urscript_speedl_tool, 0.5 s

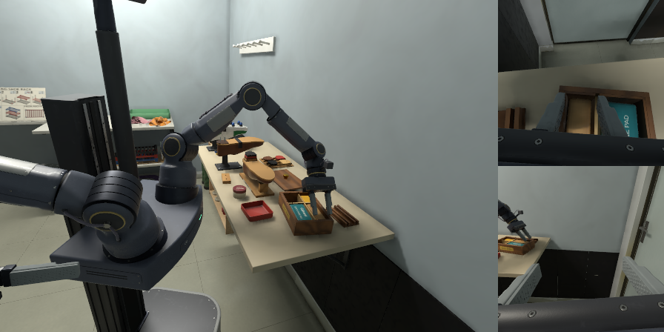R -220 267 201, 95 7 30, 31 -16 -94, 110. L 279 463 729, 9 75 -65, -99 0 -14, 43. Base. Camera 1358, 2 38 92, 100 -5 0

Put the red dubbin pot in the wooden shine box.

speedl(in_tool([0.000, 0.000, 0.000, 0.00, 0.00, 0.00]), a=5) # right
rq_move(0) # right
speedl(in_tool([0.027, 0.012, -0.043, 0.00, -0.07, 0.00]), a=5) # left
rq_move(142) # left
set_base([0.000, 0.000, 0.000])
